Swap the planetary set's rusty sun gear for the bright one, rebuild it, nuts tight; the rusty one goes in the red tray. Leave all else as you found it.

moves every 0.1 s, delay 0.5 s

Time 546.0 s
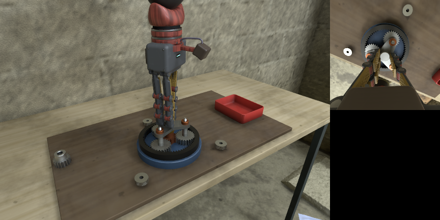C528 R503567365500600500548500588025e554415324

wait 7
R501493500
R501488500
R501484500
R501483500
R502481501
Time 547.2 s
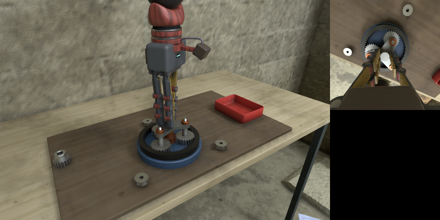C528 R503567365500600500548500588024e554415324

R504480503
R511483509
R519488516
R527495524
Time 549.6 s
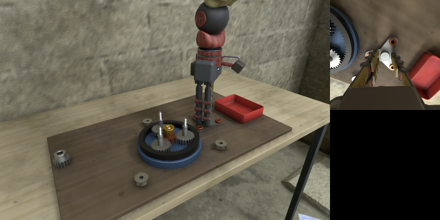C528 R531583392500600500548499588033e564426345

hold
R500498498
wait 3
R500490499
R499481498500500500506
R494468494
R489462486
R478460477
R468465469
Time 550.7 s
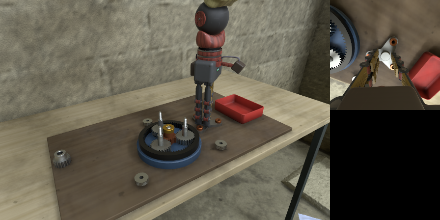C528 R531583392500600500548499588033e564426344

R461473463
R460480462
R462487463
R465492466499500501500
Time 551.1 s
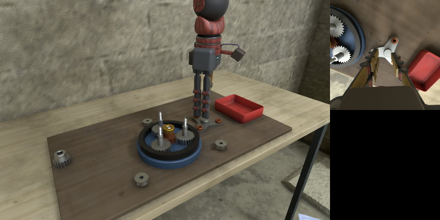C528 R527569387500600501548499588034e566417336

R474498474
R483502482
R492503491
hold
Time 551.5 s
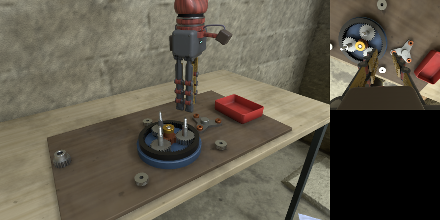C528 R513562375501600501548499588039e561412325

hold
hold
hold
hold
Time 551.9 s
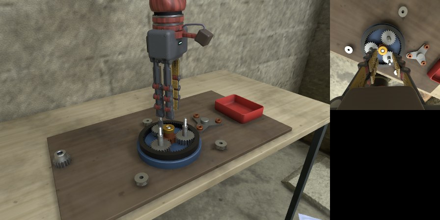C528 R503562365501600501548499587039e556412322

R501499501
hold
hold
hold
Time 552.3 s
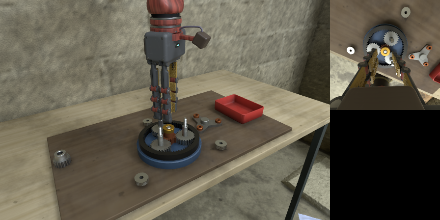C528 R503562365500600500548500587039e556412322

R502503499
R502509499
R502517499
R501521500
R501519499
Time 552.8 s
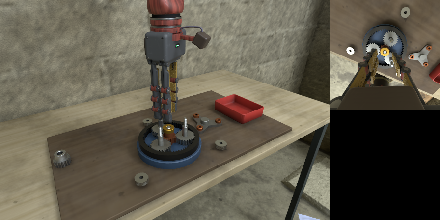C528 R503562365500600500548500587039e556413322

R501514499
R501506499
hold
hold
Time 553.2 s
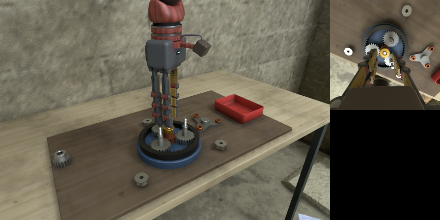C528 R503568365500600500548500587039e554416324

R501498500500500500483
R501499500
hold
hold
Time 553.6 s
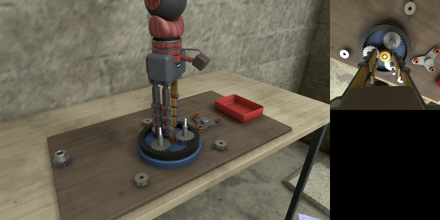C528 R503572365500600500548500587039e552418325

R501499499
hold
hold
hold
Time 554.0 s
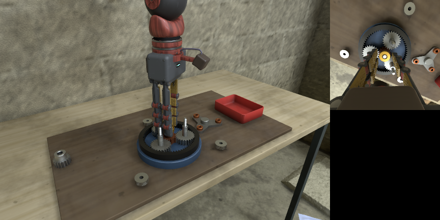C528 R503572365500600500548500588030e552419325

hold
hold
R501492500
R501484500
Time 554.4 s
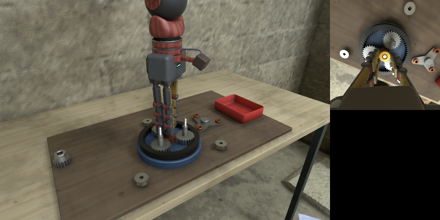C528 R503572365500600500548500588028e552419325

R501472499
R499465497
R490464492
R478469486
R464482478
R455497472
R454516471
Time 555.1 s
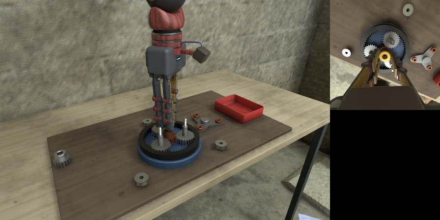C528 R504565365500600500548500587028e556413322

R458530474
R468542479
R477548485
R488548491
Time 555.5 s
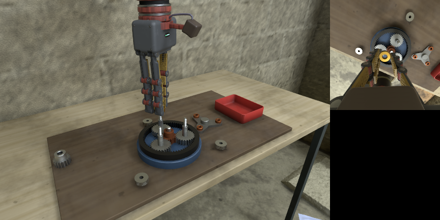C528 R493556358501600501549499587028e552412317

R495542497
R500529499
R502518500500500501511
R502508500
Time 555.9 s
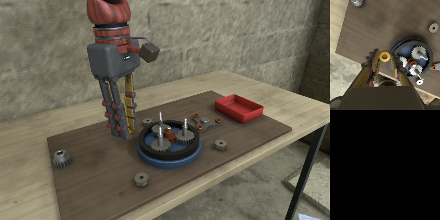C528 R476571348502600500548499587028e538424316

R502503500
hold
R501499501
hold
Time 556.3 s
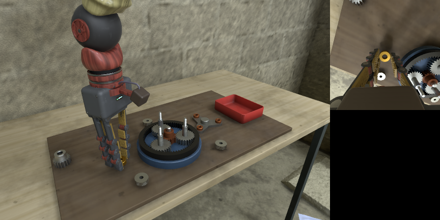C528 R474584347501600500548499588028e533432318

hold
hold
hold
hold
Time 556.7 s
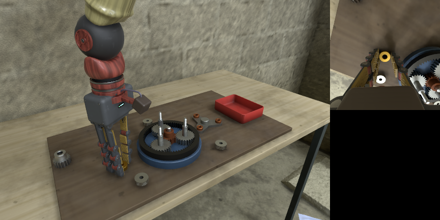C528 R475586347500600500548499588039e532433318

R501490500
R502480500
R503465502
R509457504500500500497
R517452511
R529455517
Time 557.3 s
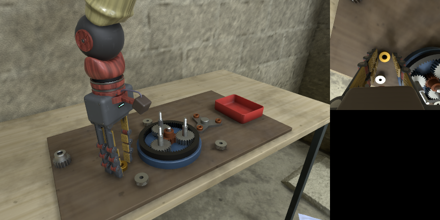C528 R474584347500600500548499588039e532433318

R539464525
R545475529
R546488529
R542497527
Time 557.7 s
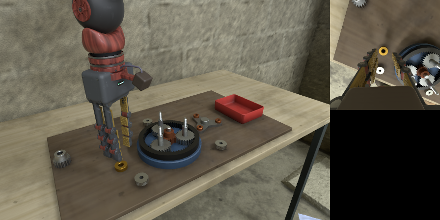C528 R477570348500600501548499588039e540422316

R533504520
R522507513
R511505506
hold
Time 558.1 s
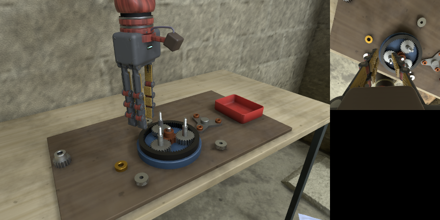C528 R494559359499600500548500587036e553413318

hold
hold
hold
R501505499
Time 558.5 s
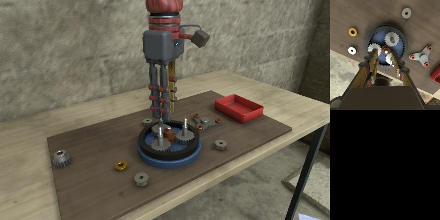C528 R503562365500600500548500587036e556413322

R502514499
R502524499
R501529500
R501526500
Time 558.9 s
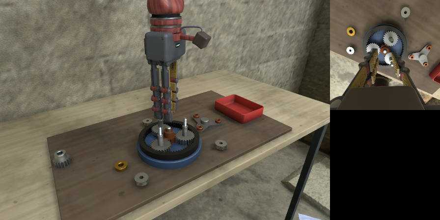C528 R503562365500600500548500588036e556413322

R502519499
R501508500
hold
hold
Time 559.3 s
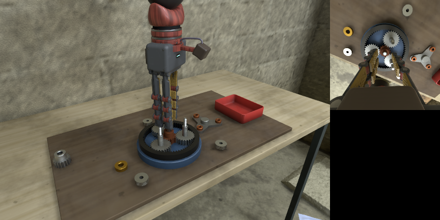C528 R503572365501600500548500588036e553418325

R500498499500500500483
hold
R501499500
R501499500
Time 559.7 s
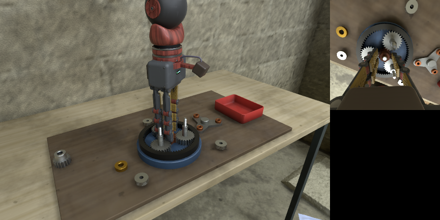C528 R504576365500600500548500588036e551421327

hold
hold
hold
hold
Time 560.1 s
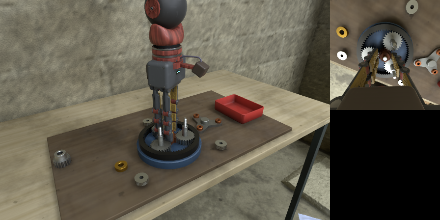C528 R503576365500600500548500588036e551421327

hold
hold
hold
R501498500500500500494
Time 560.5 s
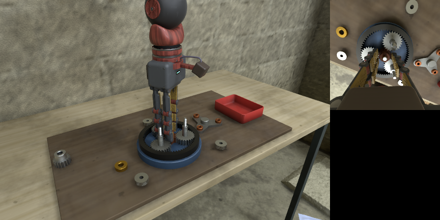C528 R503576365500600500548500588025e551421327

hold
hold
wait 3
R501492499
R501484499
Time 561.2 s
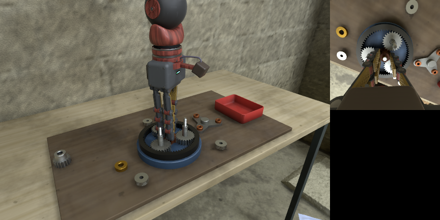C528 R503576365500600500548500588024e551421327

R501475499
R501468499
R501460499
R502459500
R507468505
R516486511
R528498520
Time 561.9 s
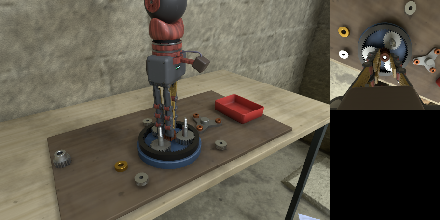C528 R503571365500600500548500588024e554416324

R538501528500500500500
R545501533
R548501536
R549503536
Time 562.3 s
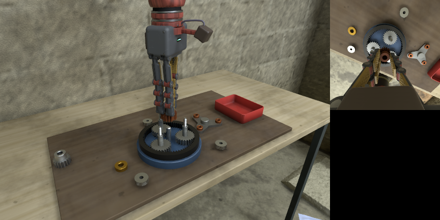C528 R505557366500600501548499588024e560410321

R548504536
R548506535
R548506535
R548506535
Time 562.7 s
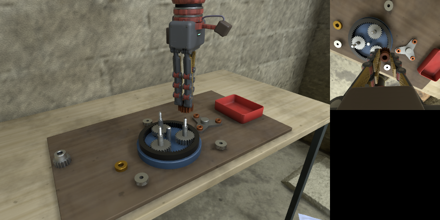C528 R520558377500600500548501588024e567409328

R547506535
R543507531
R537509526
R525513518
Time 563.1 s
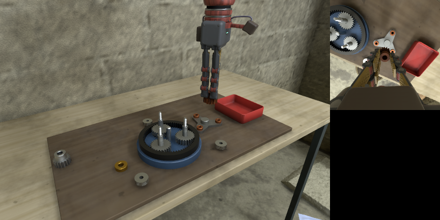C528 R539561392500600499548501588024e576411336

R514518510
R504525503
R501530500
R500527498
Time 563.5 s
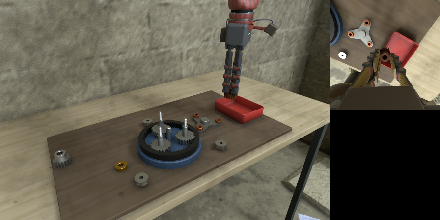C528 R558565407499600499548501588024e583415345

R501518499501500500512
R500507499
R501502498
hold
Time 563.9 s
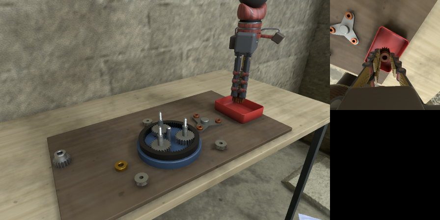C528 R561573410500600499548500588024e583422351

hold
hold
hold
hold
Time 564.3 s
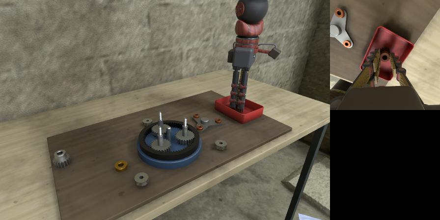C528 R562581410500600500548500588025e582425353

hold
hold
hold
R500498498
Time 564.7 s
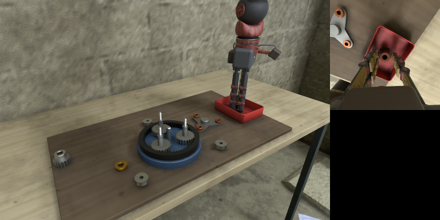C528 R562581410500600500548500588037e582425353

hold
hold
R500498498
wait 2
R500490499
R499480498
R493469496
R484465491
R469467485500501500500
R456474479
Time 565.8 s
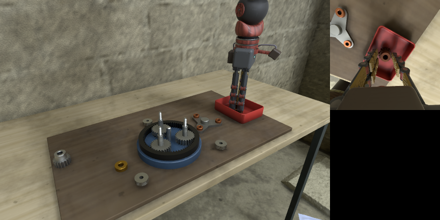C528 R561580409500600500548500588037e582424353

R448481475499501500500
R446486474
R446490474499501501500
R446493474500501501500
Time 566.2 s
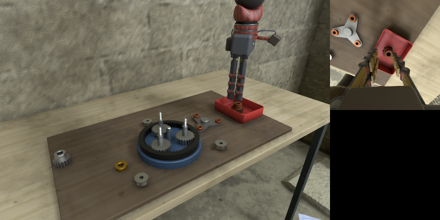C528 R553566405500600501549499587037e581417345

R446495473
R445497472500501501500
R444498473
R445500474499501501500
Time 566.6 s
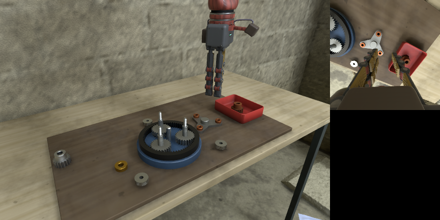C528 R531562396501600500550499587037e571414338

R445500474499501501500
R446502473
R445502473500501501500
R446503473
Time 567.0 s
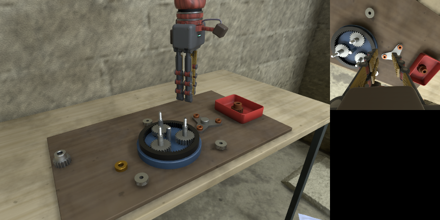C528 R512561386501600501551499586037e561415332

R446504474500501501500
R446506474499501501500
R446507475
R447508474500501501500
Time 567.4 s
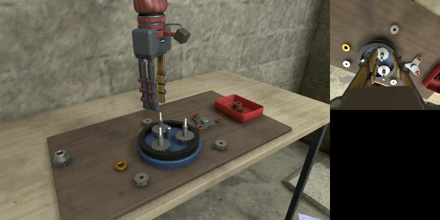C528 R490562376501600500552499585037e549420328

R447509475500501501500
R448511475500501501500
R452514477500501501500
R458515480
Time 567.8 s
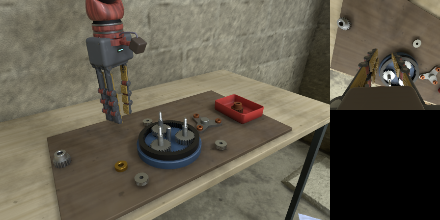C528 R465565364501600500553499585037e536427324

R470515486499501502500
R483513492499501502500
R494508497
hold
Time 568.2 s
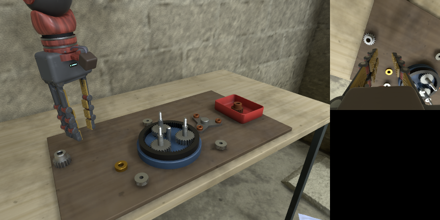C528 R444571354502600501555499584037e524439319

hold
hold
hold
hold
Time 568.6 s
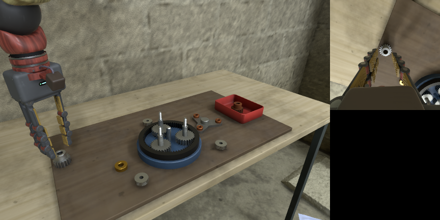C528 R437576351500600500556500583037e518446318

hold
R502498502
hold
R502498502
hold
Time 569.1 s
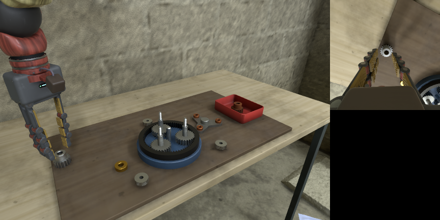C528 R437576351500600500556500583037e518447318

hold
hold
R501504502
R500509503500499500500
R500513503
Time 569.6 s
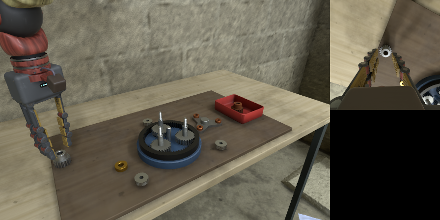C528 R438576352500600500556500583037e518447318

R500511502
hold
R502501500
hold
R502498500500500500482
